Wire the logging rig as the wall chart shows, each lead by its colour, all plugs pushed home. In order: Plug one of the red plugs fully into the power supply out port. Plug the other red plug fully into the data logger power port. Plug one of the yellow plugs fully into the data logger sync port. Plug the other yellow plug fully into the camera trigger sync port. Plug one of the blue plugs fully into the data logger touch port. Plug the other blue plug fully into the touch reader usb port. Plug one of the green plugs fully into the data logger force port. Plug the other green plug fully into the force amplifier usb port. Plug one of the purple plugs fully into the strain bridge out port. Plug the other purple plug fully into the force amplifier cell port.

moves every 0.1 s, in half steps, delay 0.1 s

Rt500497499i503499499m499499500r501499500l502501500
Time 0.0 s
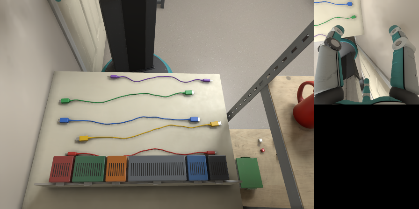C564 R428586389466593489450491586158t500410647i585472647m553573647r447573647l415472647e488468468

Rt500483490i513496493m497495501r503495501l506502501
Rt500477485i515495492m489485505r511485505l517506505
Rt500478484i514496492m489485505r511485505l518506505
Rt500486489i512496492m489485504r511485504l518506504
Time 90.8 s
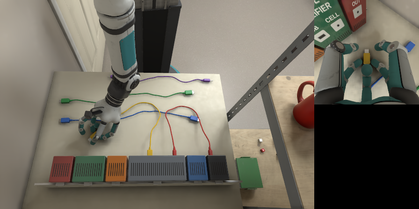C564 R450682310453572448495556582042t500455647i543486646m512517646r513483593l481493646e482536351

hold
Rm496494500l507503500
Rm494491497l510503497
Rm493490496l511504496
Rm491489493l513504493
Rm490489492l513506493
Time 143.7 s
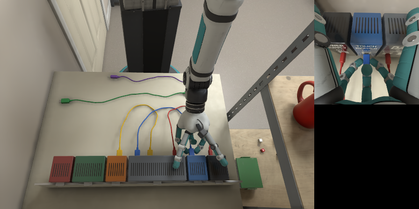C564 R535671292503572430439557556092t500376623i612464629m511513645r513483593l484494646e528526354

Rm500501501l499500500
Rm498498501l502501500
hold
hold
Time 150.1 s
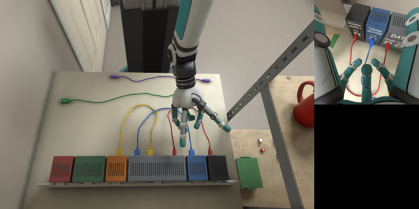C564 R534661310523572434425556534095t500375623i612464629m512517647r513483593l480493647e519514357

R490498541502462499500
R492500540500462500500
R492502540499464498500
R490504541499464498500
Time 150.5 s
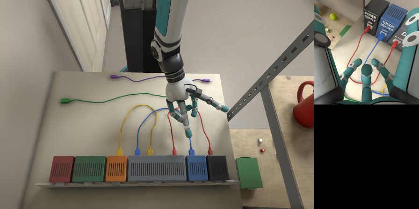C564 R534661319541572444418556512095t500375623i612464629m512517647r513483593l480493647e508514356

R489504539500462500500
R491502538502462499500
R491502538502464499500
R491504538500464500500
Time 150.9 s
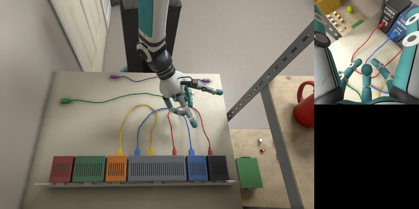C564 R532662328555572457418556489095t500375623i612464629m512517647r513483593l480493647e498515356

R492504540500462500500
R492502540502462499500
R494502540502464499500
R493506538500464500500
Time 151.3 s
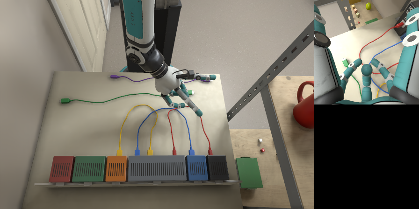C564 R531662336563572472423556470095t500375623i612464629m512517647r513483593l480493647e491516356

R493510538500462500500
R493514538502462499500
R494518535502464499500
R494522535500464500500
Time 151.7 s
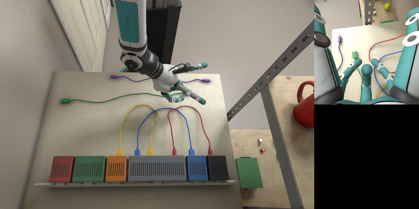C564 R530665345569572493436556447095t500375623i612464629m512517647r513483593l480493647e487518356

R496520533500466500500
R495514525500476500500
R497510518500484500500
hold
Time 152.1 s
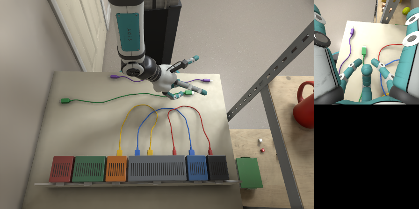C564 R529669352569572509450556434095t500375623i612464629m512517647r513483593l480493647e487522354

hold
hold
hold
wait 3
R508508506
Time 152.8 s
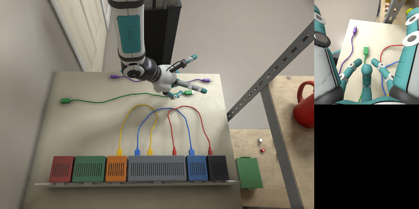C564 R529670353569572511452556433095t500375623i612464629m512517647r513483593l480493647e487523354

R519518509500504500500
R530528509500506500500
R535536512500508500500
R531538511500506500500
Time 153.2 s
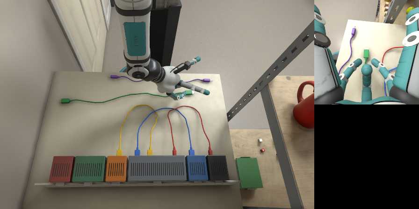C564 R534675355569572510450557434095t500375623i612464629m512517647r513483593l480493647e490527352

R521534508500504500500
R512526505
R503516503
R499506503
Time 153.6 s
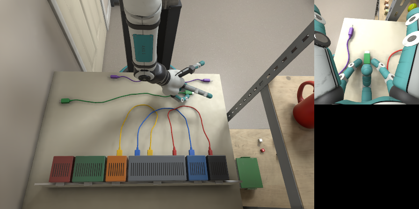C564 R538682356569572508449557436095t500375623i612464629m512517647r513483593l480493647e494534349

R498500501
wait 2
Rm494492498l509503498
Rm492489494l512504495
Rm492489494l513504494
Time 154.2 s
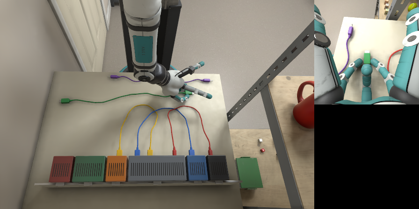C564 R538682356569572508449557436092t500375623i612464629m510513647r513483593l484494646e494535348

Rm490488491l514506492
Rm489489491l514507491
Rm488490491
hold
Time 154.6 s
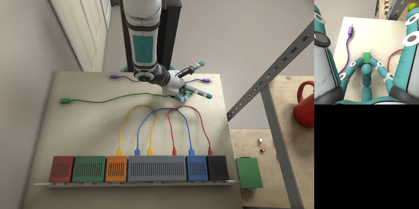C564 R538682356569572508449557436091t500375623i612464629m510510645r513483593l487493645e494535348

hold
hold
R501488502
R501474502
R498458501500504500500
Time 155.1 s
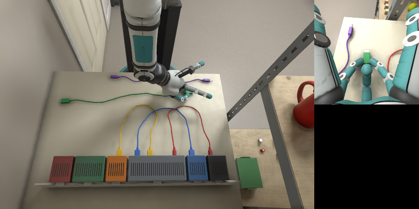C564 R538681356569572508449557436091t500376623i612464629m510510645r513483593l487493645e494535349

R496448499500508500500
R492446494500516500500
R489452491500526500500
R488460487500532500500
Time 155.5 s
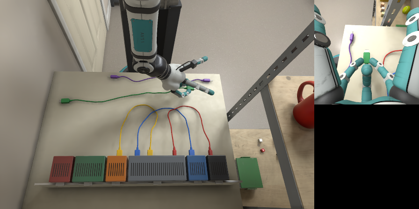C564 R537673355569572505446556438091t500376623i612464629m510510645r513483593l487493645e493524352

R486464483500534500500
R486468481499536498500
R485472480499536498500
R481480472500536500500
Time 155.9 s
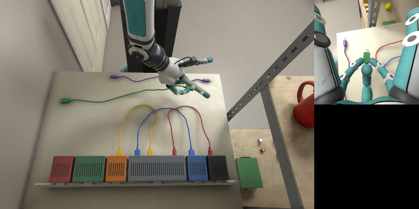C564 R534664351568572486431557455091t500376623i612464629m510510645r513483593l487493645e491517356

R477488465498536501500
R475496460498536501500
R474500458500536500500
R474500458500536500500
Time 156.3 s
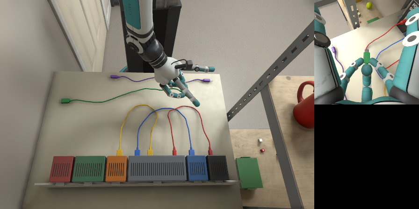C564 R530661343562572468421556475091t500375623i612464629m510510645r513483593l487493645e489514357

R472500458498536501500
R472500458498536501500
R474500458500536500500
R474500458500536500500
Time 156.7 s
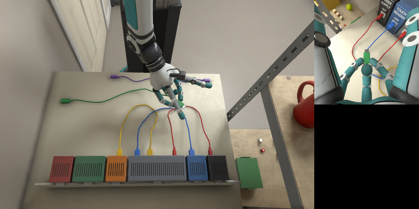C564 R523661333551572453418556497091t500376623i612464629m510510645r513483593l487493645e490515357

R474500458498536501500
R474500458498536501500
R476502457500536500500
R478504457500536500500
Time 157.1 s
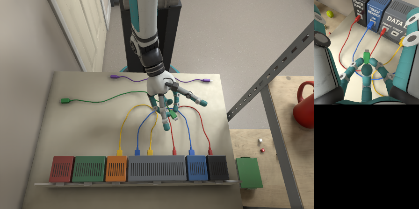C564 R517662322537572441420557519091t500376623i612464629m510510645r513483593l487493645e494515356

R480508458499536503500
R482514457499536503500
R487518458500536500500
R489520457500536500500
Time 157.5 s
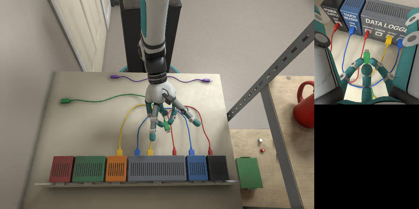C564 R513664312519572433428556540091t500375623i612464629m510510645r513483593l487493645e500517354

R491520459501532502500
R496518459501522502500
R497516463498514501500
R497512471
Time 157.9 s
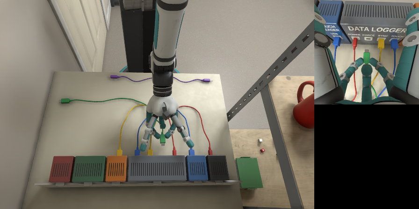C564 R511669303504572431439556555091t500375623i612464629m510510645r513483593l487493645e508522352

R498508482
hold
hold
hold
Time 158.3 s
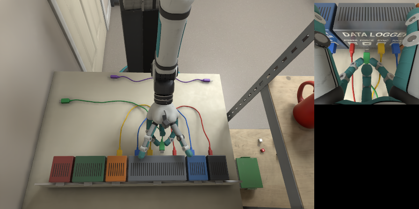C564 R510671298502572430440557557091t500375623i612464629m510510645r513483593l487493645e508525351

hold
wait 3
R500498492500498500500
R498498482
R498498480
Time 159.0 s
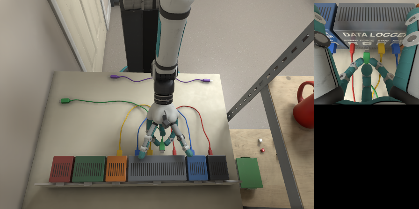C564 R510671298502572430440557556091t500375623i612464629m510510645r513483593l487493645e508525351

R497498484
R498498488
R499498490
R499498490
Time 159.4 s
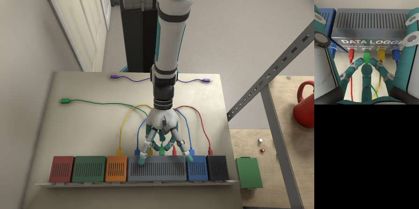C564 R510671294502572430440556556091t500375623i612464629m510510645r513483593l487493645e508525351

R499496490
R500496492
R500496492
R500494492
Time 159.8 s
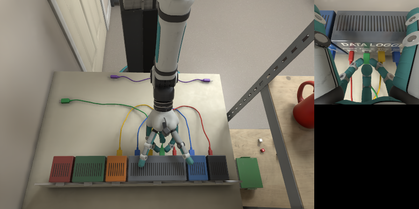C564 R510671292502572431439556556091t500375623i612464629m509511645r513483593l486494645e508525351

R500490492
R500498492
R498508492
R498500492
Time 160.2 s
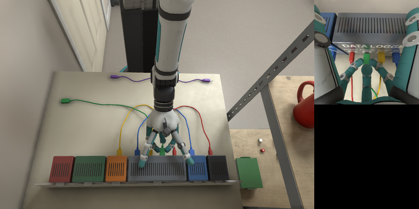C564 R510670292502572431439556556091t500375623i612464629m508512645r513483593l486494645e508524351

R500488492
R500494492
R498508492
R498504492
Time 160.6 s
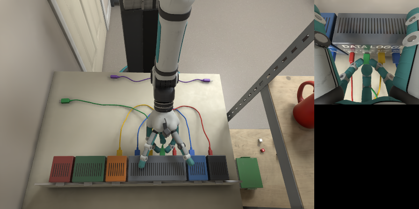C564 R510670292502572431439556556091t500375623i612464629m508512645r513483593l486495645e508525351

R500494492
hold
R498496492
hold
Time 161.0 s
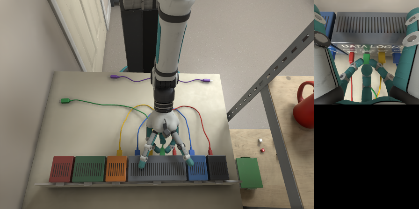C564 R510671292502572431439556556091t500375623i612464629m508512645r513483593l485495645e508525351

hold
R497498499
R499498504
R499498504
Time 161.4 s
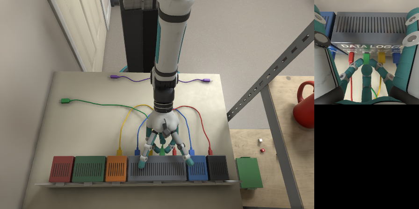C564 R510671292502572431439556556091t500375623i612464629m508512645r513483593l486494645e508525351

hold
hold
Rm504506500l493498500
hold
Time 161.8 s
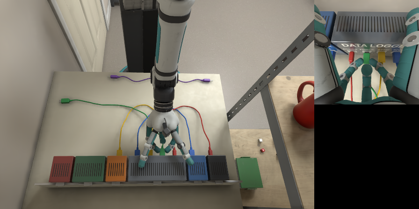C564 R510671292502572430440557556090t500375623i612464629m509511645r513483593l486493645e508525351

Rm504506500l493498500
hold
Rm501502501l500500501
Rm499499502l503502501
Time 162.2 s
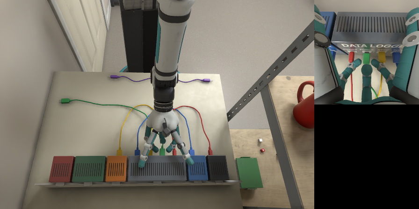C564 R510671292502572430440557556095t500375623i612464629m512516645r513483593l480492645e508525351

Rm497497501l506503501
Rm495494500l503501500
Rm498497500l501501500
Rm501500500
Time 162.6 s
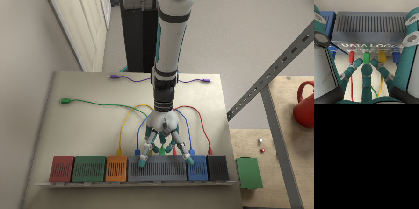C564 R510671292502572430440557556093t500375623i612464629m510514646r513483593l483493646e508525351

Rm502502500
hold
hold
R499500511
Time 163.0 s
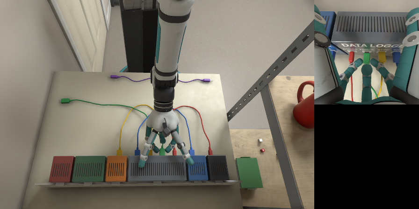C564 R510671292502572430440557556093t500376623i612464629m511514646r513483593l483494646e508525351

R502504518500502500500
R502506520500504500500m499500500
R501506516
hold
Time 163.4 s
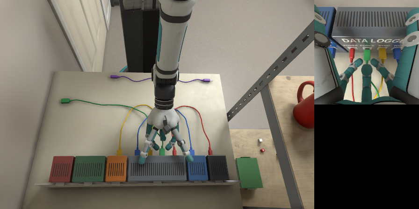C564 R511672295501572430440557557094t500376623i612464629m511515646r513483593l483494646e509525351

R497500505
hold
hold
R499498503m496494500l507503500
hold
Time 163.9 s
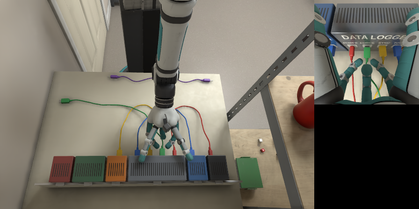C564 R511672296501572430440556557093t500376623i612464629m510515646r513483593l483494646e509526351

Rm496494500l507503500
Rm495492497l509503497
Rm495493497
Rm494492496l507503497
